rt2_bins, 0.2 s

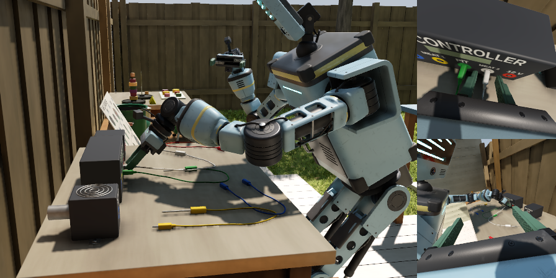R 325 -340 1157, 35 93 -7, 93 -35 6, 110. L 714 119 898, 67 1 -74, 0 -100 -1, 40. Base. Camera 688 1341 1281, -17 -96 -25, -99 17 0

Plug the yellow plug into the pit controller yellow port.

0 128 128 128 128 128 128 0 126 128 132 128 128 128 163 128 128 128
